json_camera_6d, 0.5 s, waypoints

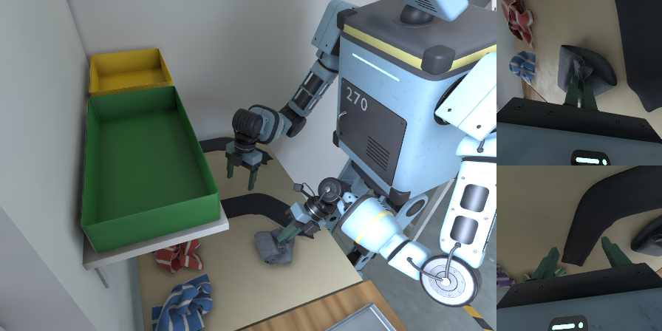R -26 49 990, -12 84 53, 77 41 -48, 80. L 102 215 876, -62 70 36, 72 34 60, 6. Base. Camera 1553, 1 -76 -65
{"right": {"position": [-0.026, 0.049, 0.990], "rotation": [0.624, -0.354, 0.697, 0.773, 0.411, -0.483], "gripper": 0.080}, "left": {"position": [0.102, 0.215, 0.876], "rotation": [-0.297, -0.632, 0.715, 0.722, 0.341, 0.601], "gripper": 0.006}, "base": [0.000, 0.000, 0.000]}

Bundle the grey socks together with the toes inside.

{"right": {"position": [-0.026, 0.049, 0.990], "rotation": [0.624, -0.353, 0.697, 0.773, 0.411, -0.483], "gripper": 0.080}, "left": {"position": [0.115, 0.217, 0.882], "rotation": [-0.297, -0.632, 0.715, 0.723, 0.341, 0.601], "gripper": 0.007}, "base": [0.000, 0.000, 0.000]}
